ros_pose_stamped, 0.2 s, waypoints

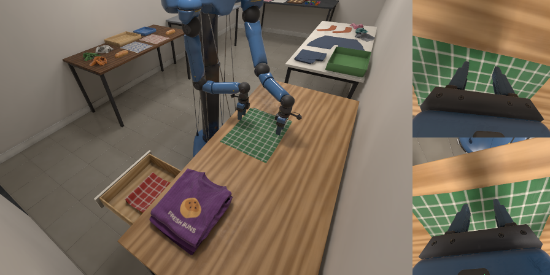R 363 -7 876, 0 0 -100, -48 88 0, 54. L 614 117 874, -1 1 -100, 48 -88 -1, 54. Base. Camera 1310 -770 1798, -65 33 -68, 48 88 -4
right_pose: {position: {x: 0.3625, y: -0.0072, z: 0.8758}, orientation: {x: -0.246, y: 0.969, z: 0.002, w: 0.002}}
right_gripper: {position: 0.0537}
left_pose: {position: {x: 0.6142, y: 0.1166, z: 0.8735}, orientation: {x: -0.970, y: -0.245, z: 0.002, w: 0.003}}
left_gripper: {position: 0.0542}
base: {forward: 0.0000, left: 0.0000, turn_left: 0.000}

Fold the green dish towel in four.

right_pose: {position: {x: 0.3638, y: -0.0099, z: 0.8552}, orientation: {x: -0.229, y: 0.974, z: 0.002, w: 0.002}}
right_gripper: {position: 0.0542}
left_pose: {position: {x: 0.6163, y: 0.1118, z: 0.8550}, orientation: {x: -0.974, y: -0.226, z: 0.000, w: 0.003}}
base: {forward: -0.0001, left: 0.0000, turn_left: 0.000}
